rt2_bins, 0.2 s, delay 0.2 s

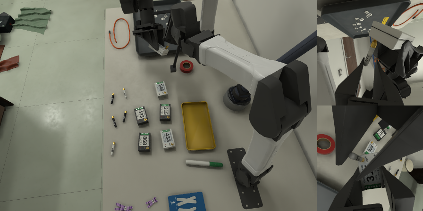R 298 -212 942, -1 73 -68, 55 57 61, 44. L 257 -233 980, 6 -91 -42, 94 -9 33, 25. Camera 355 299 1477, -3 -42 -90, -99 12 -2

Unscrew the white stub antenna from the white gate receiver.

0 126 127 127 124 127 134 139 124 132 123 134 132 119 170
